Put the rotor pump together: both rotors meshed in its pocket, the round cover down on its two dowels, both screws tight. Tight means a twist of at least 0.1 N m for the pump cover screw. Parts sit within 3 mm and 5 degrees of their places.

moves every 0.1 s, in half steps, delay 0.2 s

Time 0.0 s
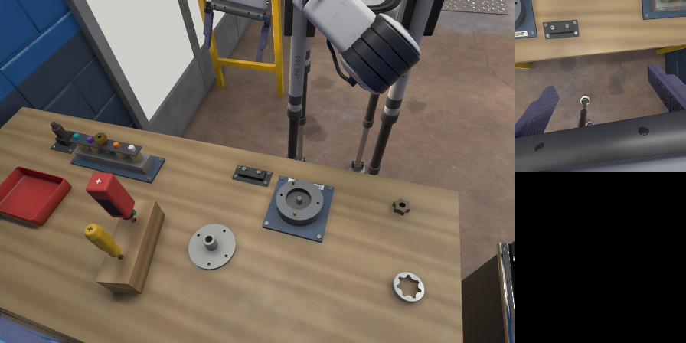C552 R476603413472591469405478521110e539572357

hold
B499498500
B497493500
B494486500
B491478500
B488472500
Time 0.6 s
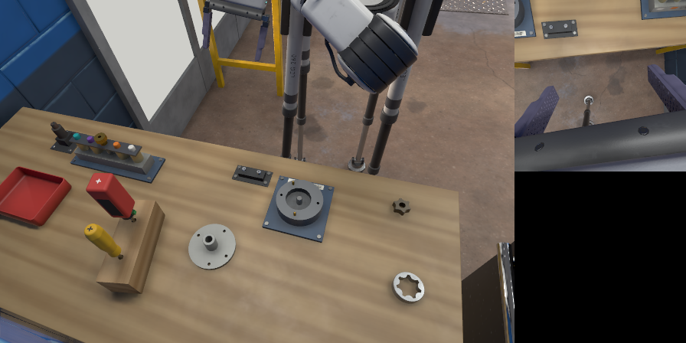C552 R475603414472591469405478521110e538572357

B486467500
B485464500
B484461500
B483460499
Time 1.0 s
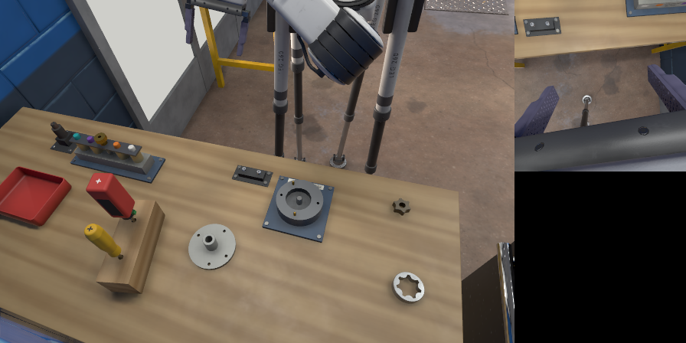C552 R465603420472591469405478521110e528572363

B482460499
B483461500
B485464500
B487468500
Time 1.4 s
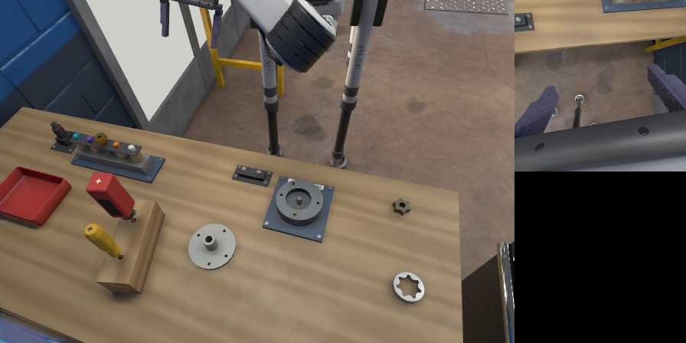C552 R449603429472591469405478521110e512572373

B489473500
B491479500
B494486500
B497493500
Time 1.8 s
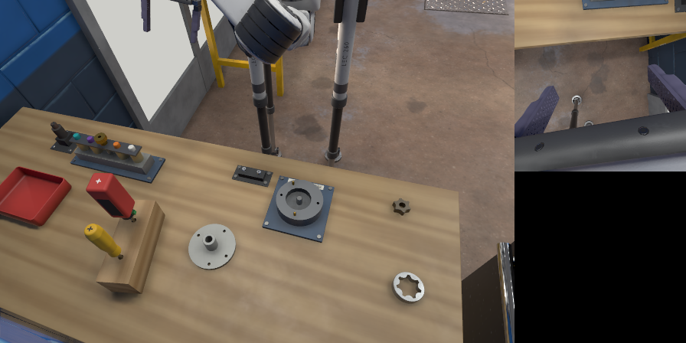C552 R435603438472591469405478521110e499572381

hold
hold
hold
hold
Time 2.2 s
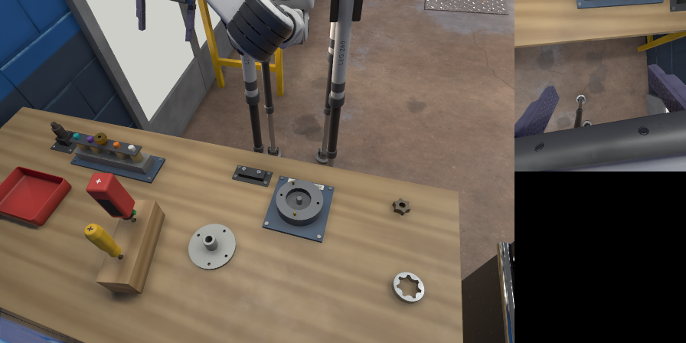C552 R432603439472591469405478521110e495572383

R498500479499498499465
R498502455
R501504431496496499500e552516485
R503506413493496499500e573508488
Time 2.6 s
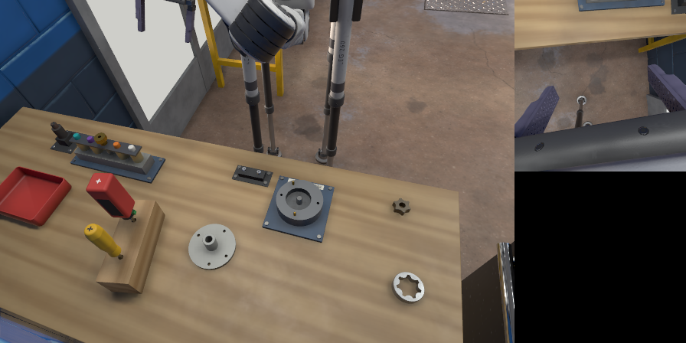C552 R432603438473591468405479521110e496573382

R507508401494494497500e579514488
R513510393494492497500e589510494
R522512390493492499500e591514499
R530514392491494498500
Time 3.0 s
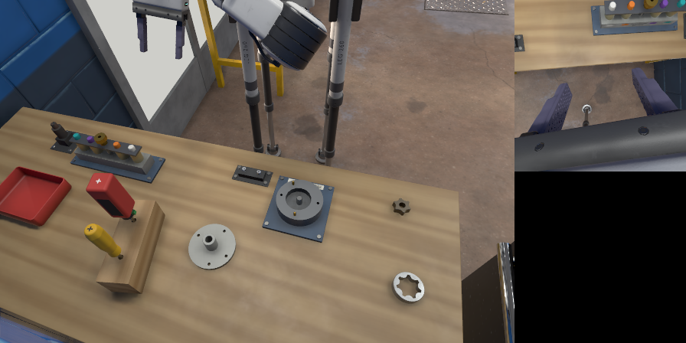C552 R433605417476590464403481518075e509576379

R535516396493494496500e584520503
R539518398494494497500e587510514
R546518399493492499500
R552520401491492498500
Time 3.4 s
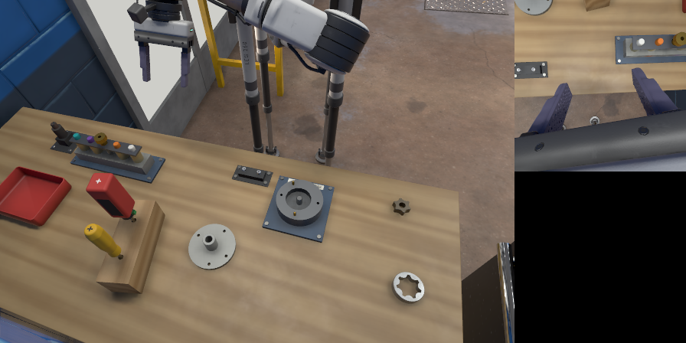C552 R438608397479589459402483514075e528580379

R555522404493494496500
R559522408493494496500
R564524412491492498500
R567524415491492498500
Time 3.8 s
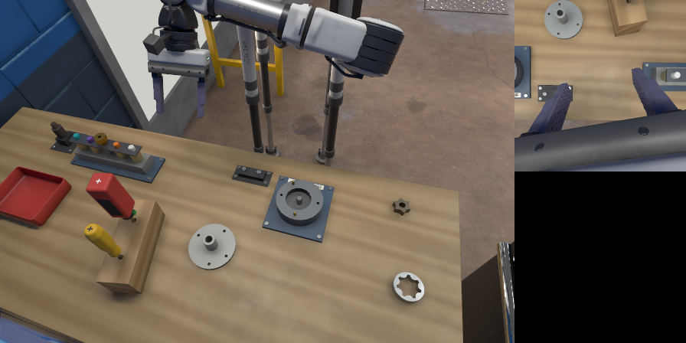C552 R449612376483587454402486510075e544586382

R570526417494492497500
R574526419494492497500
R577528421493494496500e557538530
R579528426493494496500e555540531
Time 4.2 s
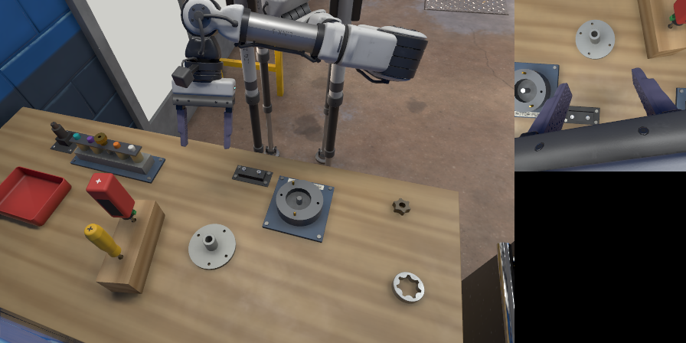C552 R465618355488585448401489505075e558593387

R580528430493492496500e550538532
R585528431493492496500e547532535
R585530434493492496500
R586532435493492496500
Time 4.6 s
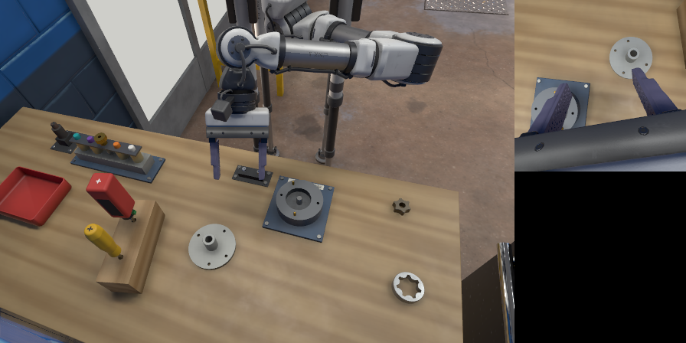C552 R482624339493582444400492500075e569602393

R588532439494492497500
R589532441494492497500
R592532443493492496500
R592532446493492496500
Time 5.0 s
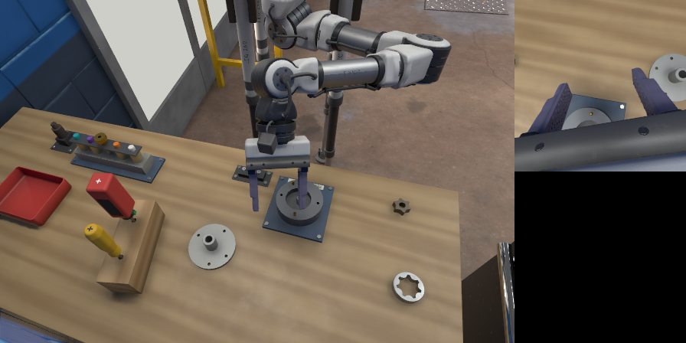C552 R501631325498580440400494495075e578608401

R594534450493492496500
R595534452493492496500
R596534454493492496500
R599534457493492496500
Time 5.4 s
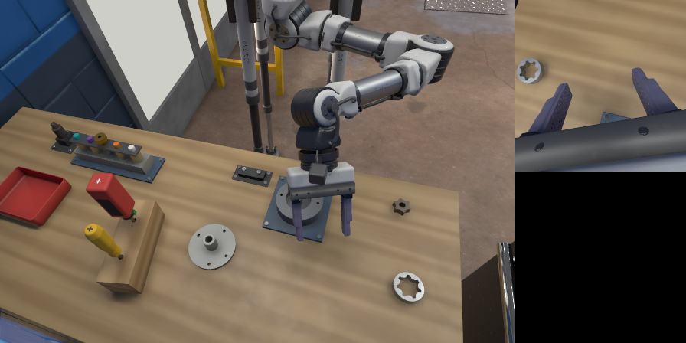C552 R521639313504577436401496489075e585614408

R600536461493492496500
R597536464494492497500
R591534469494494497500
R582532475494494497500
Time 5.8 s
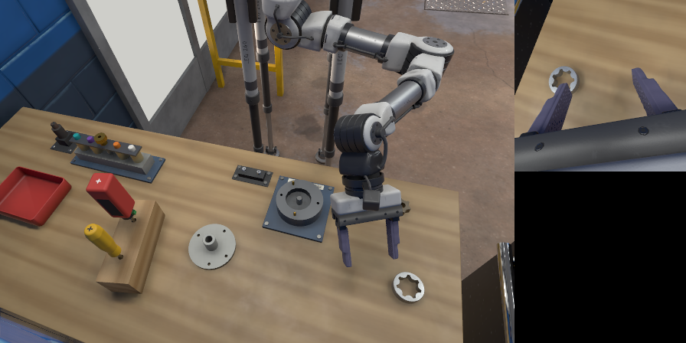C552 R542646304510574433401499484075e589620415

R564526483496494496500
R548518489497496497500
R524508495
R510504498
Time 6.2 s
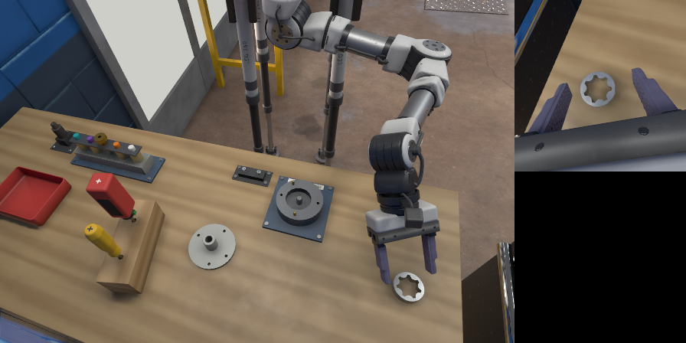C552 R557652299514571431402500480075e591625420

hold
hold
R499508499
R498518496
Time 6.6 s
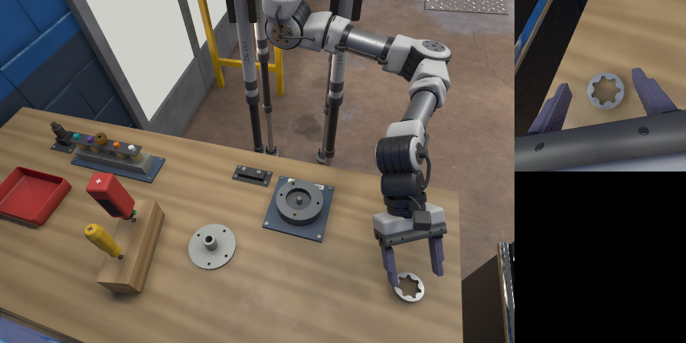C552 R560653299514571431402500480075e591626420

R501528493500498500500
R501532493499498499491
R500530494
R500528497
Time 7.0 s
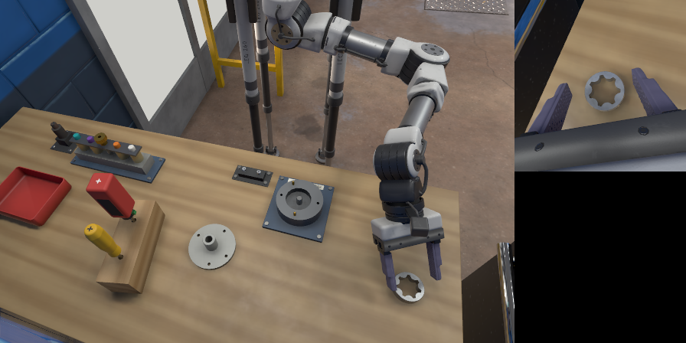C552 R560658298515571431402500479075e591627420

R500524497
R501516499
R500508500
hold
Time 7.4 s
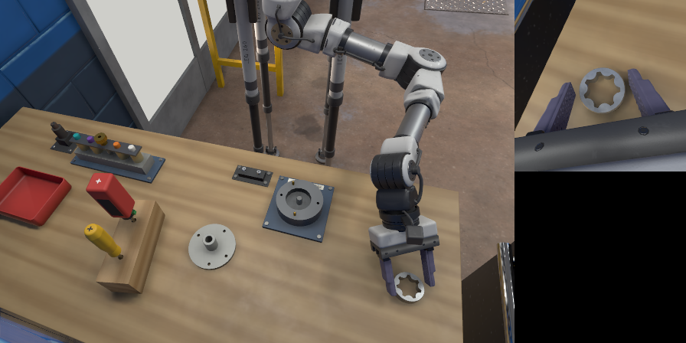C552 R560663297515570431402500479066e590631420

hold
R500500500500500500478
hold
hold
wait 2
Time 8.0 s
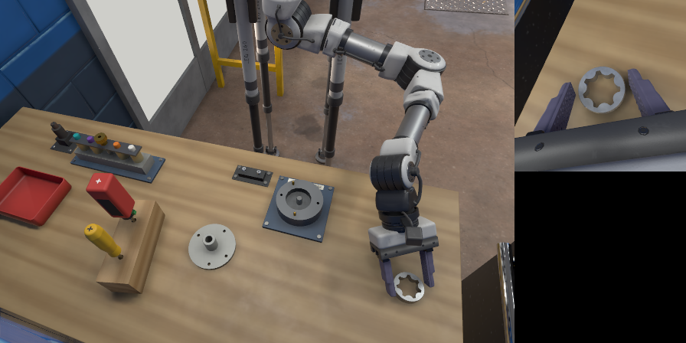C552 R560664297515570431402500479066e590631420

hold
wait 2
R499482501
R496462504500498500500
R488442513
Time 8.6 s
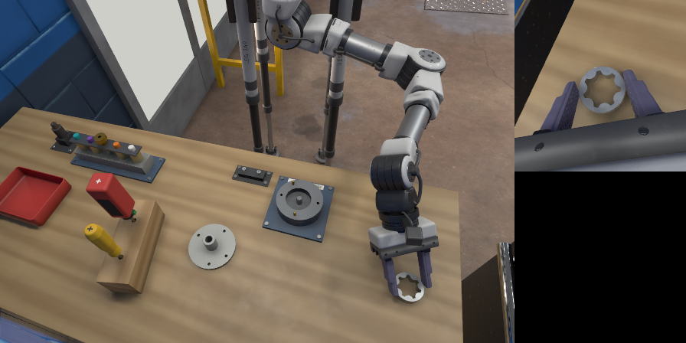C552 R560664297515570431402500479056e590631420

R474434525500496500500
R455440543500494500500
R440452557500494500500
R432468565500494500500
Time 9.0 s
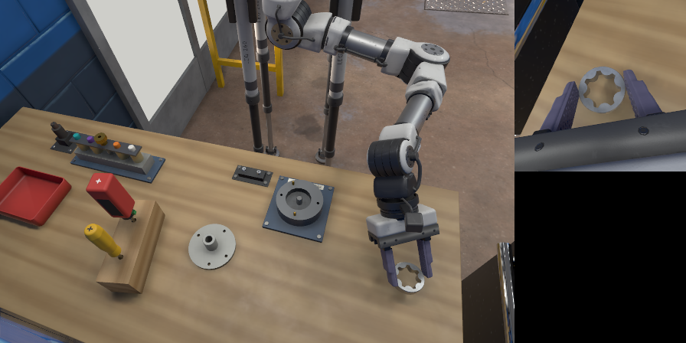C552 R557653300516571431403500477056e591626420

R430478568500494500500e503480503
R428488570500494500500
R427496571503494500500
R425502570503494500500
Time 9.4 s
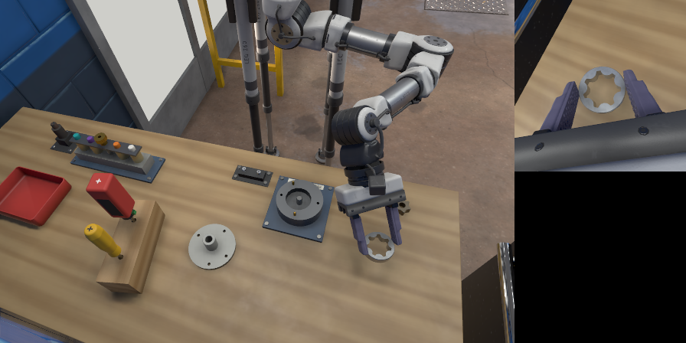C552 R543645313519570431404500473056e592622421

R425502570500494500500
R427502571500494500500
R427504571e477488463
R434508564500496500500e480462463
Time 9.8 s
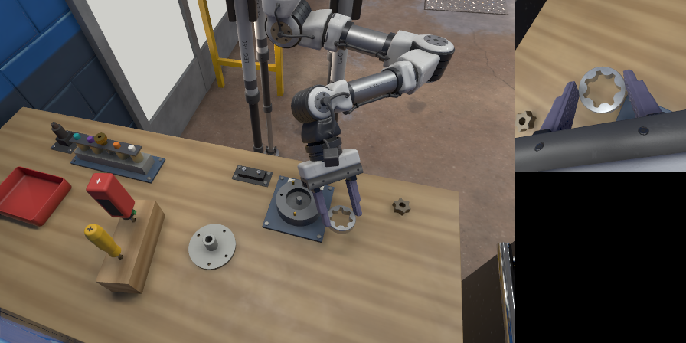C552 R528645328522570433405500469056e590620417

R442510555500494500500e476436464
R457512542e479438473
R472516528e486470482
R487512515501498501500e491492489
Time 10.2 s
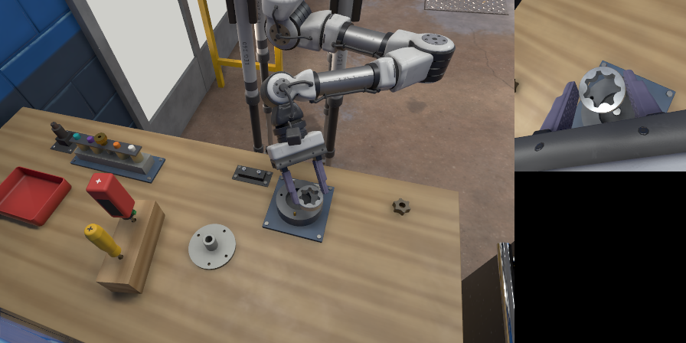C552 R515646341524570433406500466056e586613410

hold
hold
hold
hold
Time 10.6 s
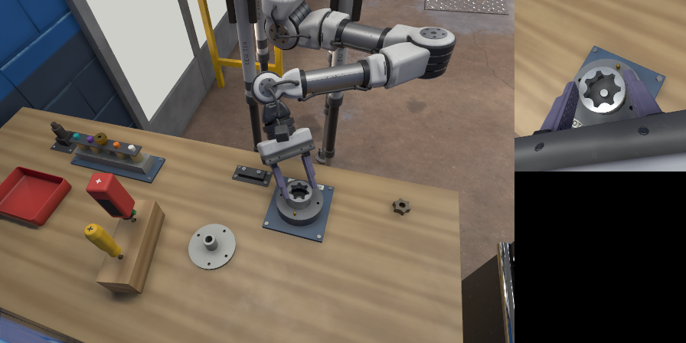C552 R510649346525571434407500464056e583609407

R500504500
R499508501
R499508501499502499500
R499508501
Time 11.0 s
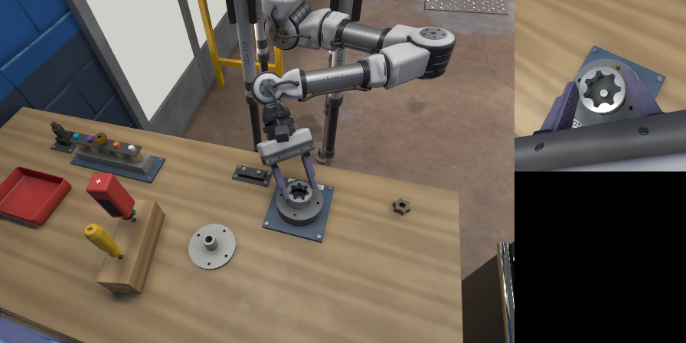C552 R510649346525571434407500464056e583609407

R499508501
R499508501
R499508501
R499508501
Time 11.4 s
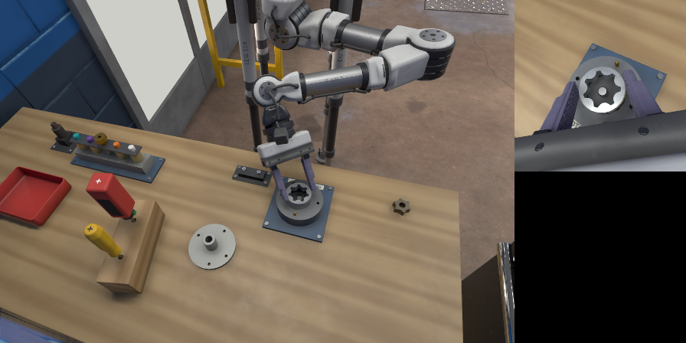C552 R510651346525570433406500465056e584610407

R500508500
R500508500
R500508500
R500508500
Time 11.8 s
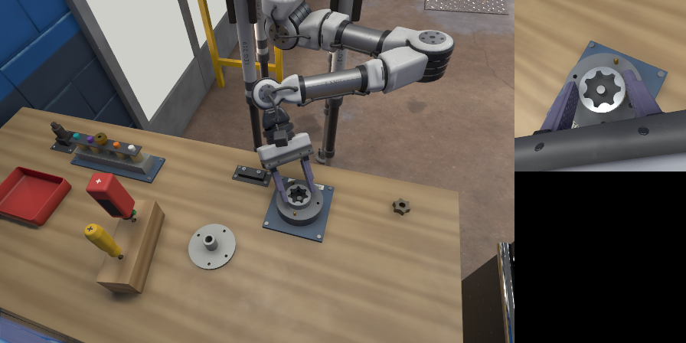C552 R510653346525570433406500465056e583611407

R500508500
R500508500
hold
hold
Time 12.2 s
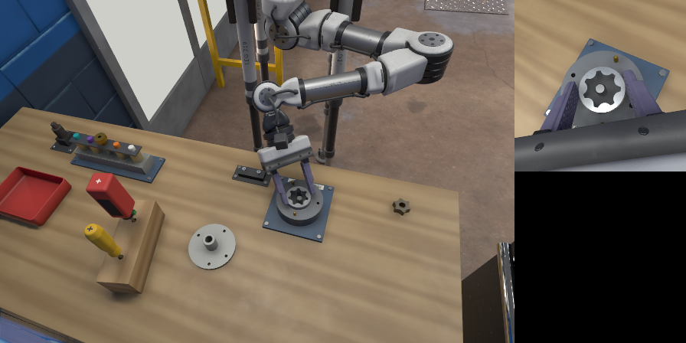C552 R510655346525570433406500465056e583612407

hold
R500500500500500500510
R500500500500500500507
hold
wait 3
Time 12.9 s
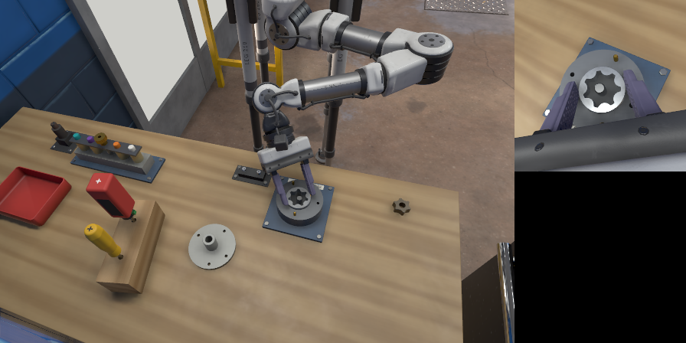C552 R510656346525570433406500465057e583612407

hold
hold
R507484501
R520468499500500500493
R548470498500498500500
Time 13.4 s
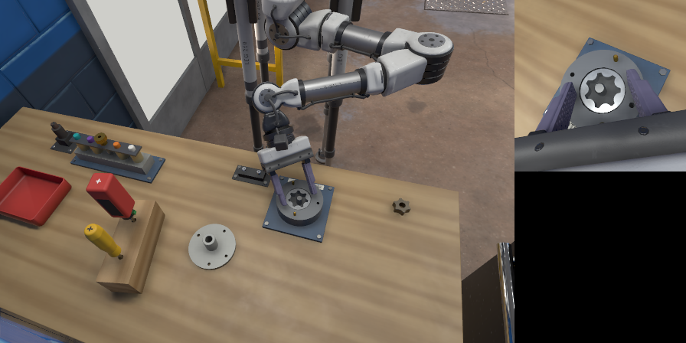C552 R510655346525570433406500465063e583612407

R576482496
R596492495501496501500
R606498494503496503500
R609500493
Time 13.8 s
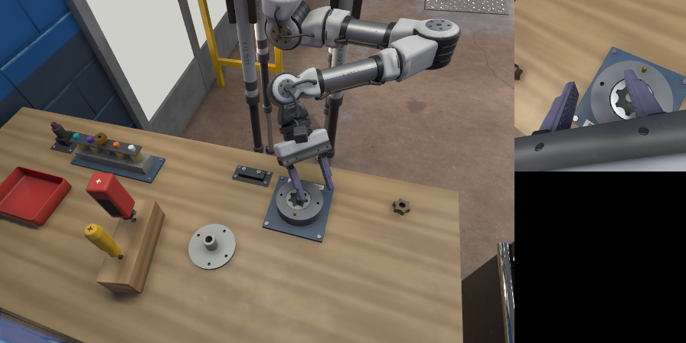C552 R522650346526570434407500464056e589610416

R610502495501498501500
R610504495503496500500e524502592
R607508495503496500500
R597512494501496501500
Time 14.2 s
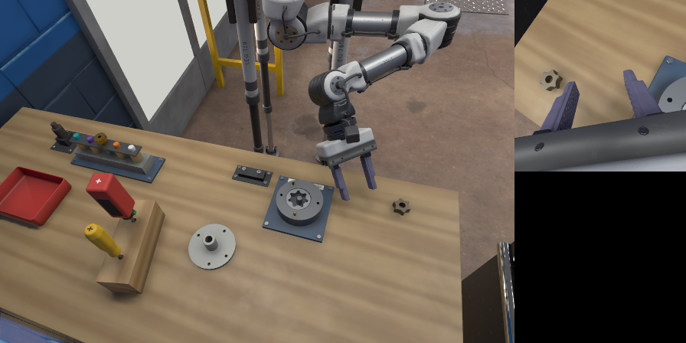C552 R545650344526572436408500462056e598613438

R585520496501496501500
R559526497
R534528498
R514520499
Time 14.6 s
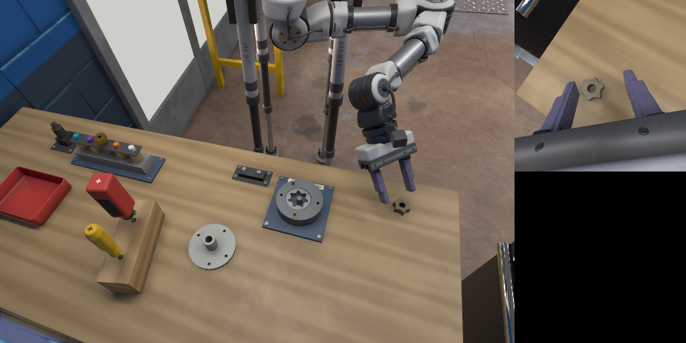C552 R565654343528573438409500459056e601615453

hold
hold
hold
R504508498501496501500
R507516498500492503491
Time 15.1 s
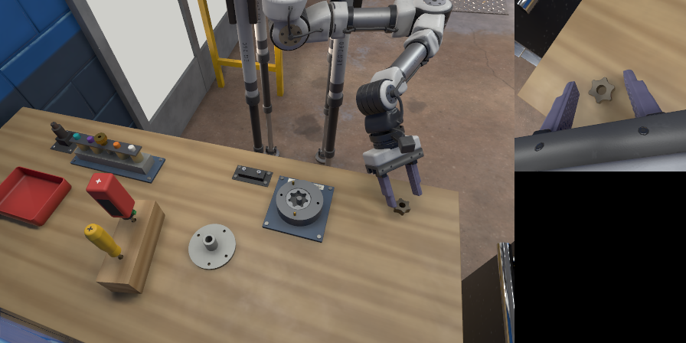C552 R568657343528573438409500459056e601618456

R506522497499492501500
R503524500500494500500
R500522500500496500500
R500514500
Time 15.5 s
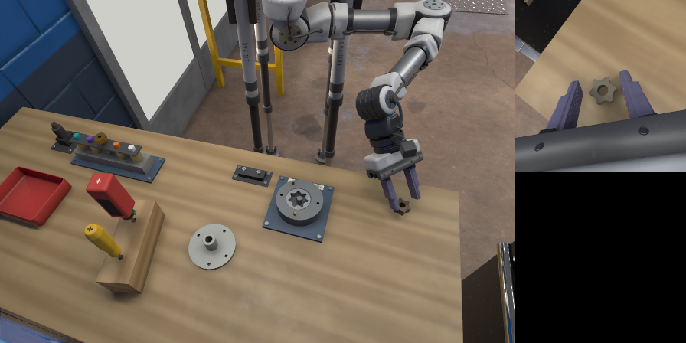C552 R569660342530573439411499455047e601619455

R500508500
hold
hold
R500500500500500500478
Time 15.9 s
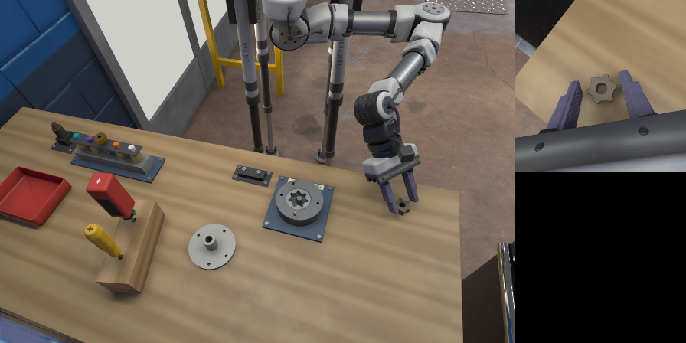C552 R569663342531573440411499454047e601621454

hold
hold
hold
hold
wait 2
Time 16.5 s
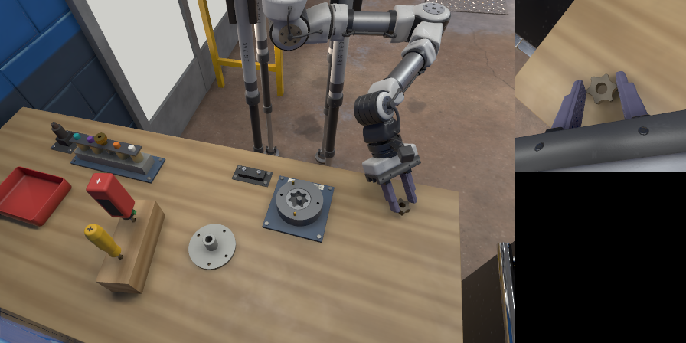C552 R569663342531573440411499454038e601621454

hold
R500482500500502500500
R494462500500508500500
R479446500500516500500e503462508
R462438500500524500500
R438442503500530500500
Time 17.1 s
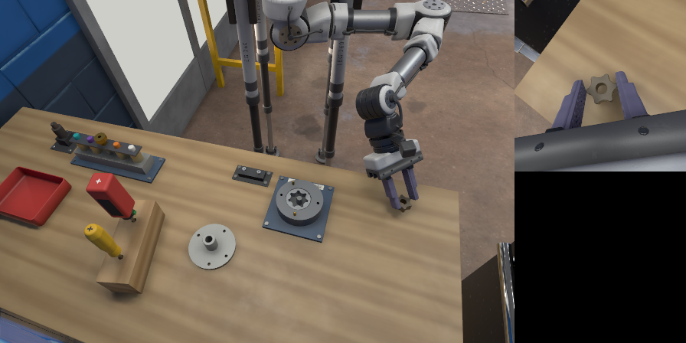C552 R568658342528574438410499457038e601619455

R415454504500534500500
R402470503500534500500
R398484505500534500500
R398492505499534501500
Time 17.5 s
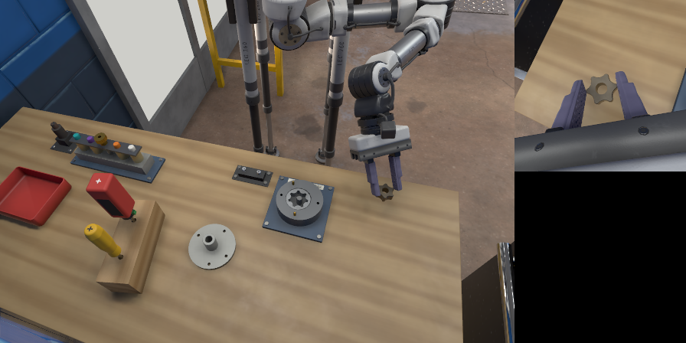C552 R553647343514573434402500478038e601612454

R397496506499536501500e496496466
R397502506500536500500
R398504508500534500500
R407506507500530500500
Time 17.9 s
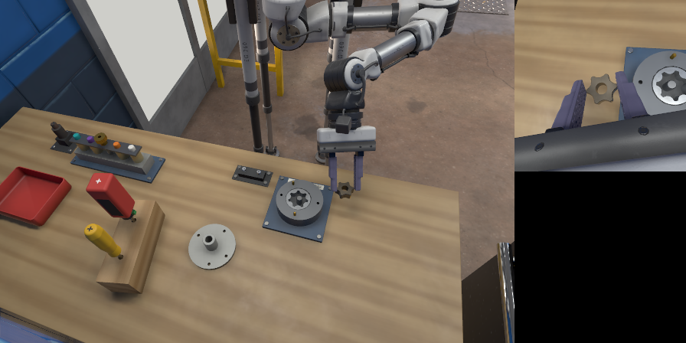C552 R534645344499573432400499501038e600611447

R421510507500528500500
R441514506500522503500
R461516505500516503500
R479510502
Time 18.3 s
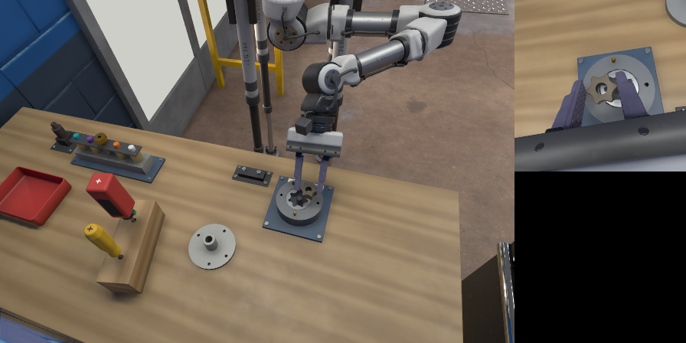C552 R513647346483573434403500525038e598612437

hold
R500500500
hold
hold
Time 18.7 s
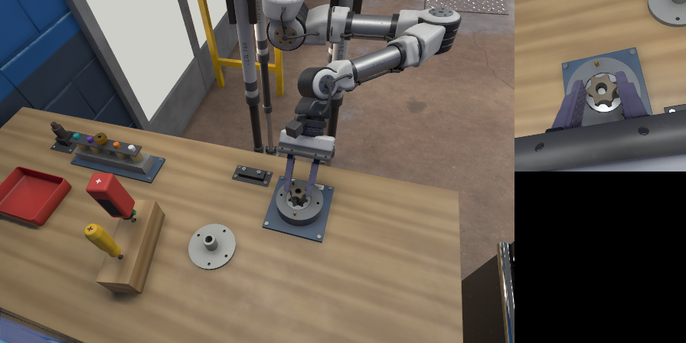C552 R509649346479573435405499530038e597614434

hold
hold
R501498499
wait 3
R501502501
R501506501
R501510499500500497500
R501510499
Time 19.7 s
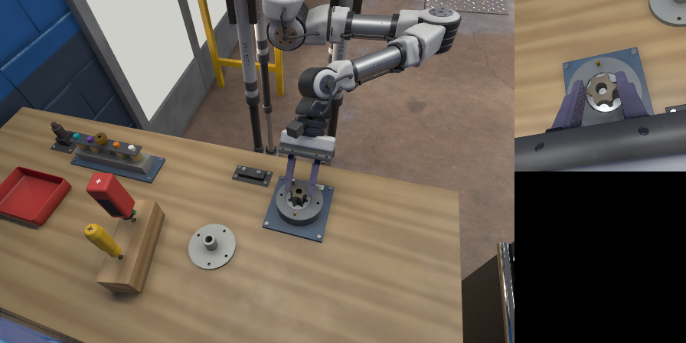C552 R509649346479573435405499530038e597614434

R500510500
R501510501
R501510501
R500508500
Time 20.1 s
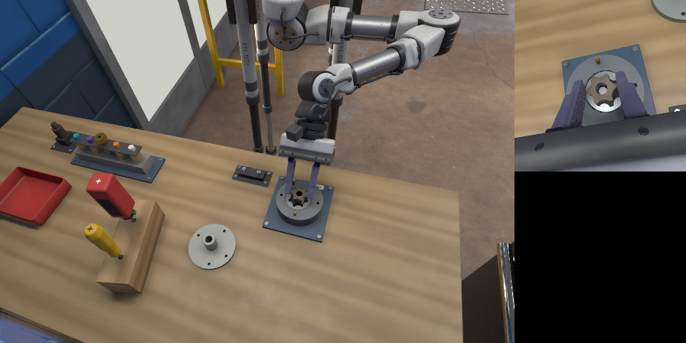C552 R509652346480574435405500530038e597614434

R500508500
R500508500
R500506500
R500506500
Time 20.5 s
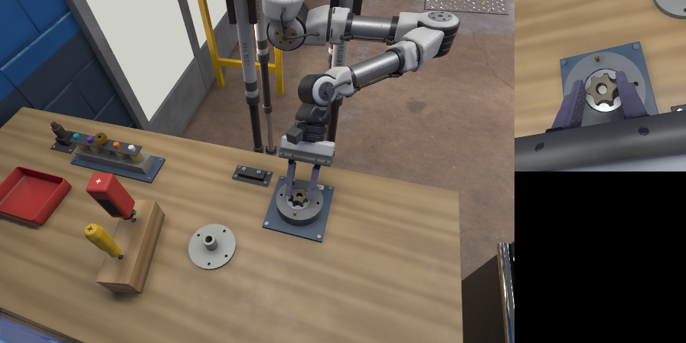C552 R509654346480574435405500530038e597616434

R500508500
R500508500
hold
R500502500
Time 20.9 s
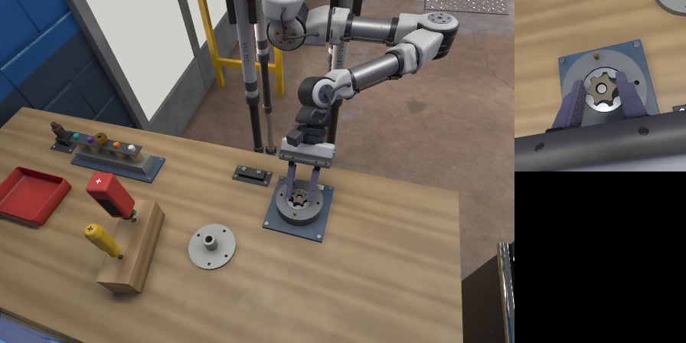C552 R509655346480574435405500530038e597617434

hold
hold
hold
R500500500500500500510
R500500500500500500506
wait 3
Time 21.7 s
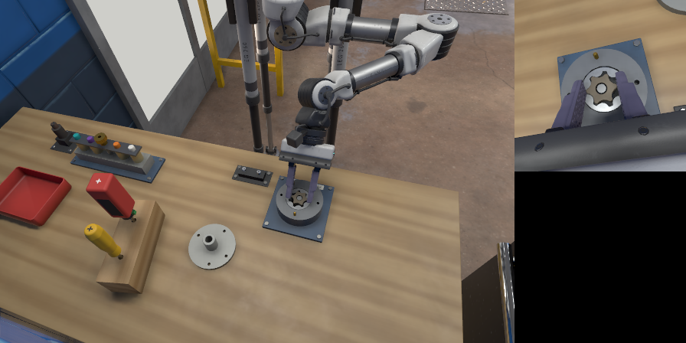C552 R509656346480574435405500530038e597617434

hold
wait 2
R497484500501498499500
R493470496504494498510
R478472488511486497500e476450440
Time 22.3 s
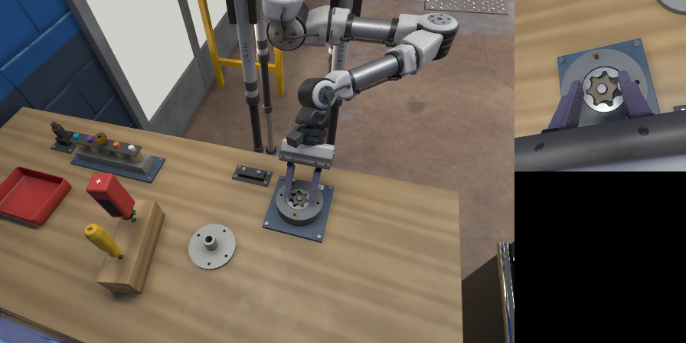C552 R509656346480574435405500530044e597617434

R464482480518478495500e460448407
R452490475522472496500e442450391
R449496475522470496500e433458393
R448500477521470498500
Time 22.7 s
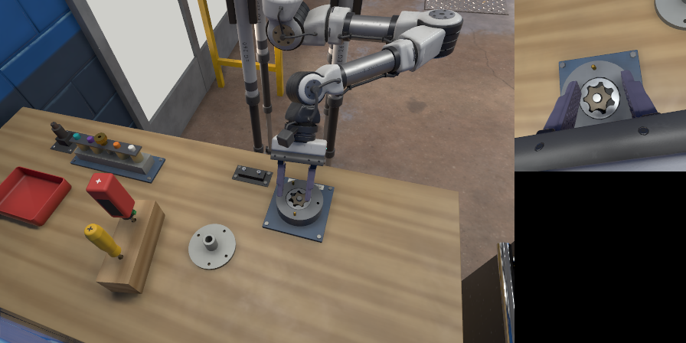C552 R506651344486577438403500523051e593609423

R448500477523472499500
R448502477523472502500
R446502476523472502500
R446502476523470502500
